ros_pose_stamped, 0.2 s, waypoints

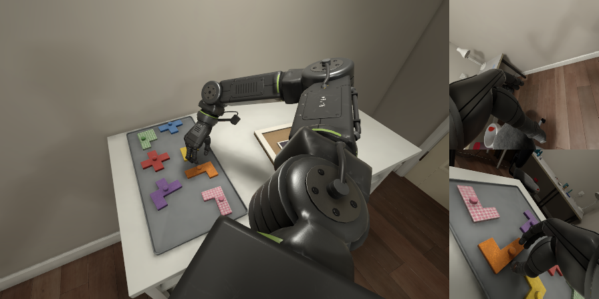R 378 -431 861, 0 0 -100, 21 98 0, 32, tips 13 17 104, 20 61 105, 6 61 105, -8 34 56, -18 33 50. L 283 412 1055, 0 0 -100, -100 0 0, 81, tips 13 10 103, 18 -89 104, 3 -90 105, -11 -90 102, -24 -88 86. Base. Head -61 46. Camera 91 -71 1366, 34 -61 -72, -87 -49 0
right_pose: {position: {x: 0.3781, y: -0.4313, z: 0.8609}, orientation: {x: 0.106, y: 0.994, z: -0.001, w: 0.001}}
right_gripper: {position: 0.0318}
right_thumb: {thumb_x: 0.0129, thumb_y: 0.0169, thumb_z: 0.1040}
right_index: {index_x: 0.0195, index_y: 0.0612, index_z: 0.1049}
right_middle: {middle_x: 0.0057, middle_y: 0.0613, middle_z: 0.1049}
right_ring: {ring_x: -0.0081, ring_y: 0.0341, ring_z: 0.0557}
right_little: {little_x: -0.0177, little_y: 0.0328, little_z: 0.0501}
left_pose: {position: {x: 0.2827, y: 0.4120, z: 1.0553}, orientation: {x: -0.707, y: 0.707, z: -0.001, w: 0.000}}
left_gripper: {position: 0.0806}
left_thumb: {thumb_x: 0.0127, thumb_y: 0.0104, thumb_z: 0.1033}
left_index: {index_x: 0.0177, index_y: -0.0890, index_z: 0.1043}
left_middle: {middle_x: 0.0034, middle_y: -0.0895, middle_z: 0.1052}
left_ring: {ring_x: -0.0105, ring_y: -0.0901, ring_z: 0.1021}
left_little: {little_x: -0.0236, little_y: -0.0879, little_z: 0.0857}
base: {forward: 0.0000, left: 0.0000, turn_left: 0.000}
head: {pan: -1.064, tilt: 0.803}

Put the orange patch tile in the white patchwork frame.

right_pose: {position: {x: 0.3781, y: -0.4188, z: 0.8461}, orientation: {x: 0.067, y: 0.998, z: -0.001, w: 0.000}}
right_gripper: {position: 0.0319}
right_thumb: {thumb_x: 0.0131, thumb_y: 0.0168, thumb_z: 0.1040}
right_index: {index_x: 0.0191, index_y: 0.0609, index_z: 0.1048}
right_middle: {middle_x: 0.0052, middle_y: 0.0611, middle_z: 0.1050}
right_ring: {ring_x: -0.0081, ring_y: 0.0332, ring_z: 0.0552}
right_little: {little_x: -0.0175, little_y: 0.0327, little_z: 0.0506}
left_pose: {position: {x: 0.2820, y: 0.4119, z: 1.0555}, orientation: {x: -0.707, y: 0.707, z: -0.002, w: 0.000}}
base: {forward: -0.0001, left: 0.0000, turn_left: 0.000}
head: {pan: -1.061, tilt: 0.804}
